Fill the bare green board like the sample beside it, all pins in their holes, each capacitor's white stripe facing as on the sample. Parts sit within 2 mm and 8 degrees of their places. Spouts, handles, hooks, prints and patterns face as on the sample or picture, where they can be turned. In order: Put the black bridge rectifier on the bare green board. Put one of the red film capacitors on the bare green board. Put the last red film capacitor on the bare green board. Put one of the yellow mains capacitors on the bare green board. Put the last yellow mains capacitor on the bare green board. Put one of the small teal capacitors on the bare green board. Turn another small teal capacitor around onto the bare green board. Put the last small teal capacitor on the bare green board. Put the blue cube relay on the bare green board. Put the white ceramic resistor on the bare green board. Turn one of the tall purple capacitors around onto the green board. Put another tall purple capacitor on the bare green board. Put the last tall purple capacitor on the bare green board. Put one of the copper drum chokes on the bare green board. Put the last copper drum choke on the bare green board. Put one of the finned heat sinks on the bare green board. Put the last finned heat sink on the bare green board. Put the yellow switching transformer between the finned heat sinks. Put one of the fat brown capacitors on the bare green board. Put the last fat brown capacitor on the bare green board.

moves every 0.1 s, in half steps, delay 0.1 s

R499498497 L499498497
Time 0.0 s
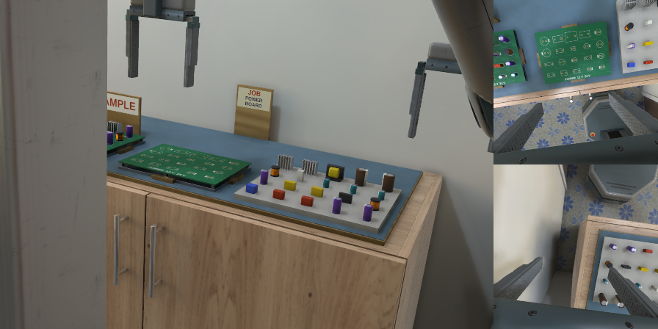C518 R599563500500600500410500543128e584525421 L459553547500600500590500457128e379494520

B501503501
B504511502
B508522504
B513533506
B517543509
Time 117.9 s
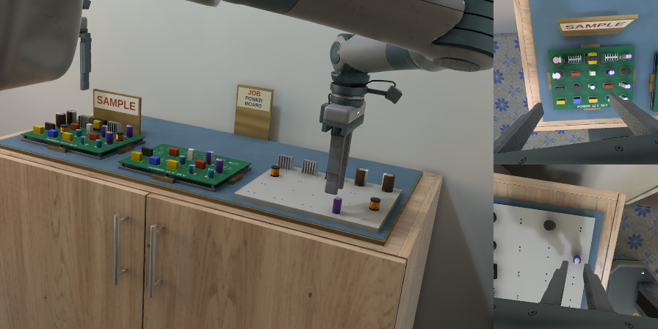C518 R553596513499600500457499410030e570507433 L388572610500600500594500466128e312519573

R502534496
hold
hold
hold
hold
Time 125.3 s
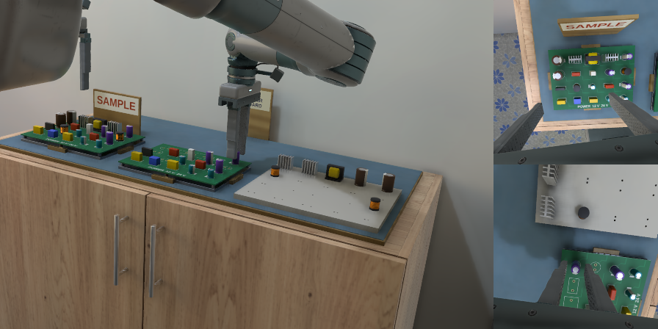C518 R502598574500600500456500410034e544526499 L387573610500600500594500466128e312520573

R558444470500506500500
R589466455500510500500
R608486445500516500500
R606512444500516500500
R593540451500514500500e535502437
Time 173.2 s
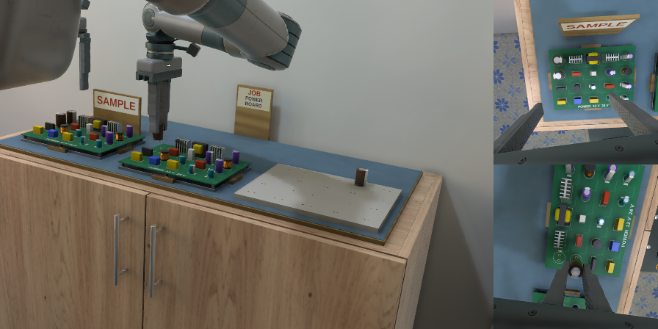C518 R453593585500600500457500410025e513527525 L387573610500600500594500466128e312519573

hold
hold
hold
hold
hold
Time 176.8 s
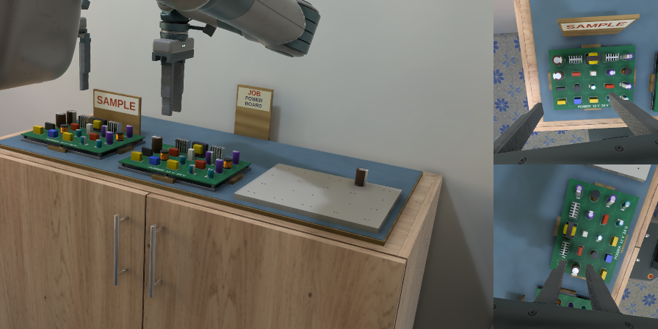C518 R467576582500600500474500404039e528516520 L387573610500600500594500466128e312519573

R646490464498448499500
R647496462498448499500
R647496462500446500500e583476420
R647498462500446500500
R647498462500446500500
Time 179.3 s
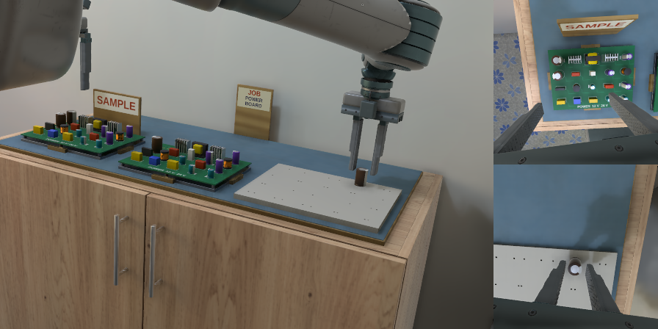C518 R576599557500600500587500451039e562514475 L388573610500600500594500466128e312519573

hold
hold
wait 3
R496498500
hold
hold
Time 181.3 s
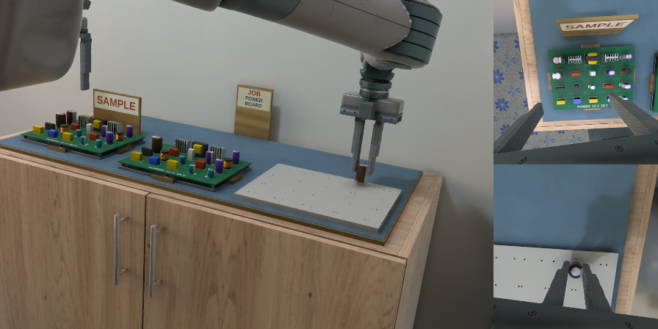C518 R575596558500600500587500451025e562512474 L388573610500600500594500466128e312520573

R441420516
R407432528500498500500
R379450536
R363470541
R357484544500496500500e473504561
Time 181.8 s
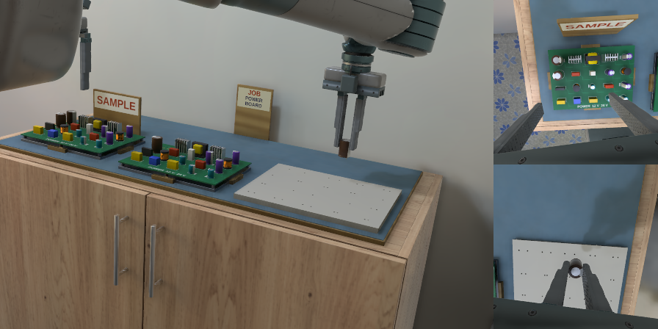C518 R559585563500600500587500451025e562509477 L388573610500600500594500466128e312520573

R354492545e468506567
R351496546499496502500
R351498543
R352498544499498502500
R352498544500496500500
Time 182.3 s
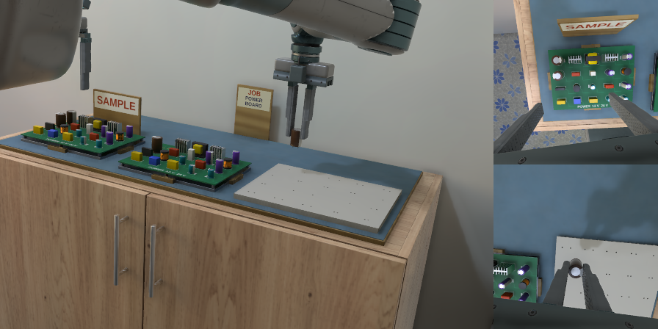C518 R534584571500600500588500453025e557510487 L388573610500600500594500466128e312519573

R352498544
R352498544e437510586
R352498544502498501500
R352496544502498501500
R352496544502496501500
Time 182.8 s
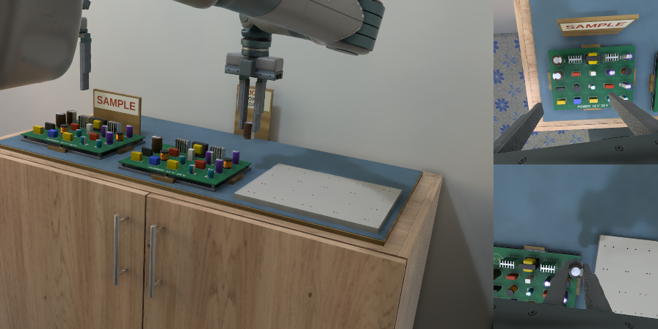C518 R503584580500600500589500454025e544513505 L387573610500600500594500466128e312519573

R352498544
R354498545500496500500
R354500545
R354504545
R363514541502498501500
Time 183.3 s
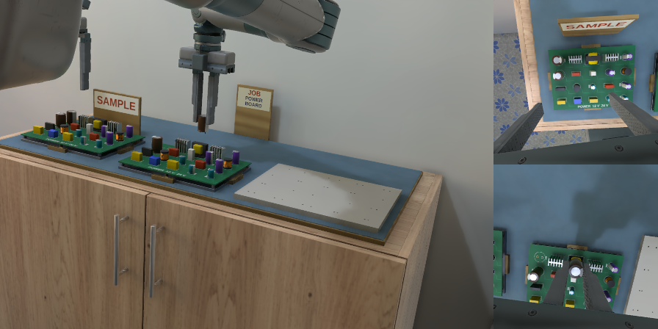C518 R478584588500600500590500456025e530515518 L387573610500600500594500466128e312519573

R375528536502498501500e397518562
R405544528e417522543
R439556515
R471556507
R491546500
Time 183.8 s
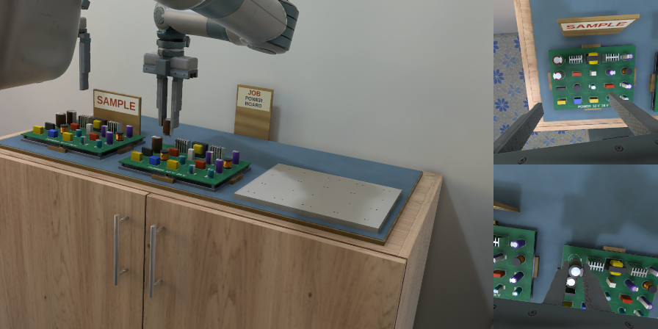C518 R458591595500600500590500457025e513518528 L387573610500600500594500466128e312519573

R498528499
hold
R499506497
hold
hold
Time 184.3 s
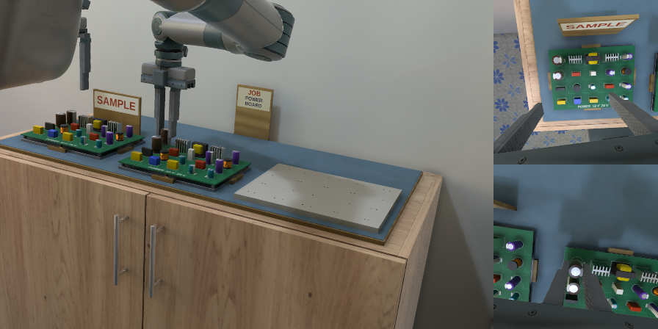C518 R457596595500600500590500457025e511521528 L387573610500600500594500466128e312519573

hold
hold
hold
R502498496
R505498496
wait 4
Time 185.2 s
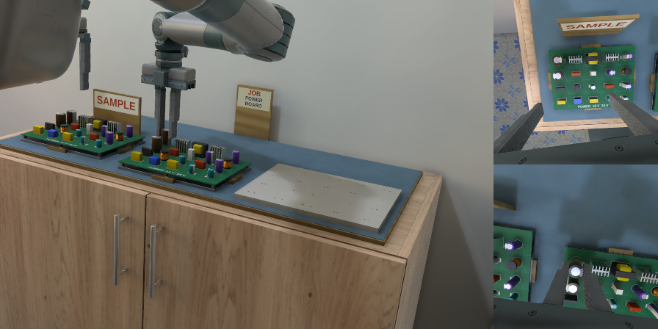C518 R458596595500600500590500457025e511521528 L387573610500600500594500466128e312519573

hold
R501500498
R501504498
R501508498
R500510496
R500512496
R500514496
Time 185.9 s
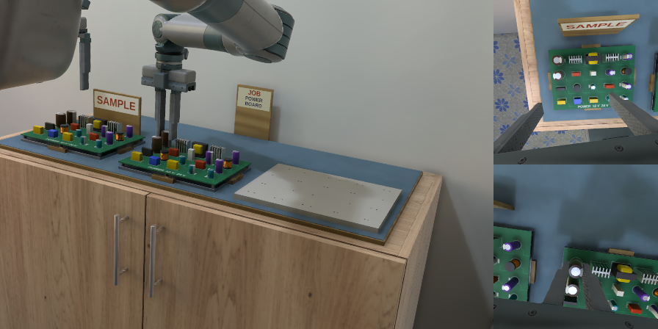C518 R458598595500600500590500457025e511522528 L387573610500600500594500466128e312519573

hold
R501506498
hold
hold
R501502498500500500510
R501502498500500500509
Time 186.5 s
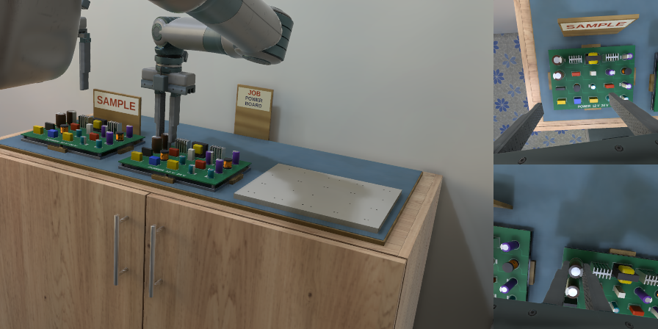C518 R458599595500600500590500457025e510523528 L387573610500600500594500466128e312519573

hold
R502488496
R502472496
R502448496
R501426498
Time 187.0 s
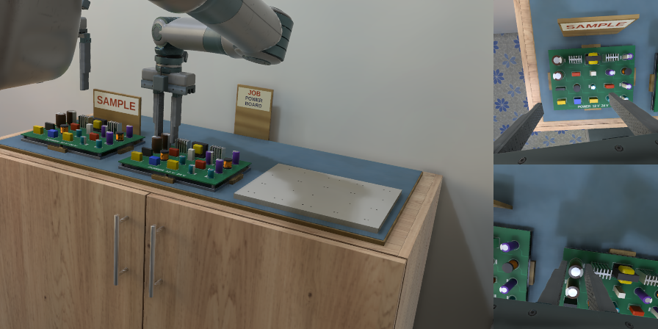C518 R458598595500600500590500457034e511522528 L387573610500600500594500466128e312519573

R502402492
R506382481
R510368465
R515362444e549430490
R520364427
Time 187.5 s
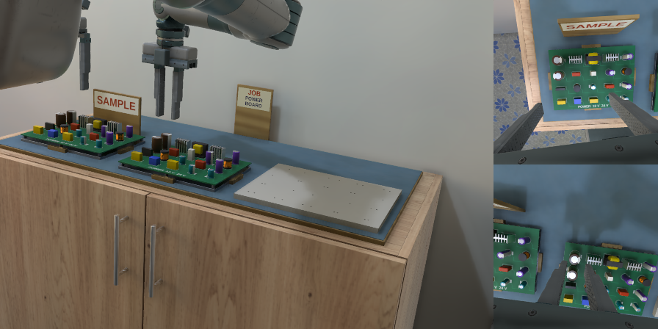C518 R458581593500600500590500457034e515514528 L387573610500600500594500466128e312519573

R526372412
R527390405
R528408408e557448467
R522432423e548448471
R517454441e534450480
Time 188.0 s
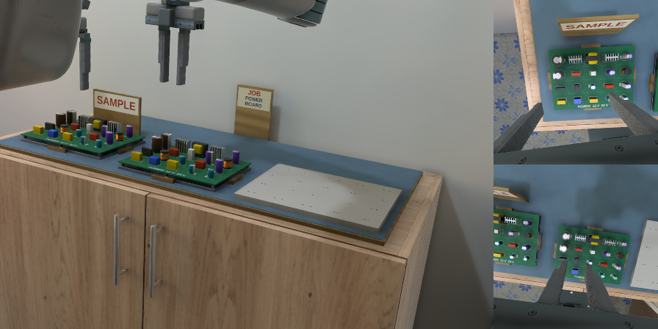C518 R462558578500600501590500457034e527503523 L387573610500600500594500466128e312519573

R510474462e521468487
R505488478e511484492
Re504494497
hold
hold
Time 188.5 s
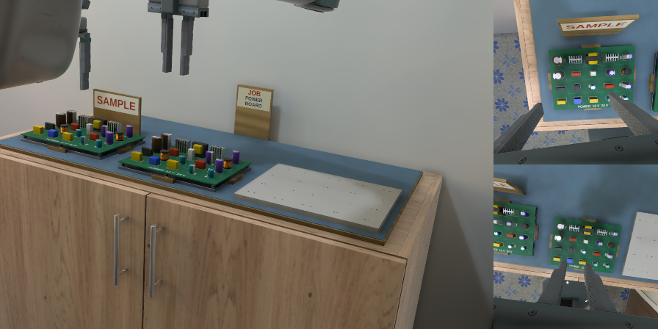C518 R465552571500600500590500457034e532496520 L387573610500600500594500466128e312519573

hold
hold
hold
hold
hold
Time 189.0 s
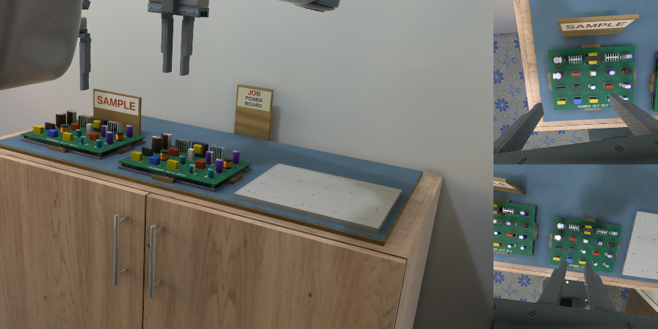C518 R465552571500600500590500457034e532496520 L387573610500600500594500466128e312519573

hold
hold
hold
hold
hold
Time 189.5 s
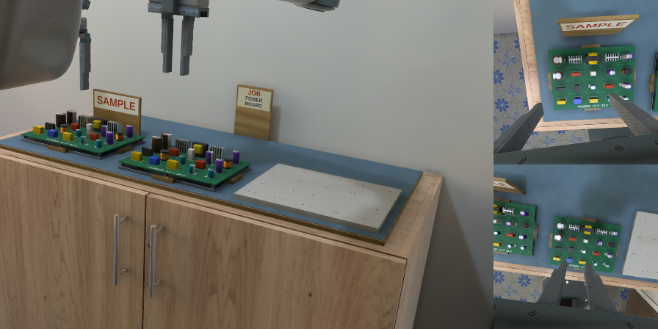C518 R465552571500600500590500457034e532496520 L387573610500600500594500466128e312519573

done
